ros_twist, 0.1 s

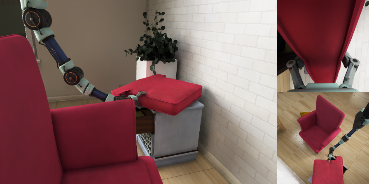R 608 -38 547, 90 41 -14, 12 6 99, 84. Base. Camera 179 -1278 1071, 28 90 -34, 96 -29 1

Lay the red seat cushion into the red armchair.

twist: {linear: {x: -0.014, y: -0.023, z: 0.058}, angular: {x: 0.03, y: -0.09, z: -0.01}}
gripper: {position: 0.074}
cmd_vel: {linear: {x: 0.000, y: 0.000}, angular: {z: 0.00}}
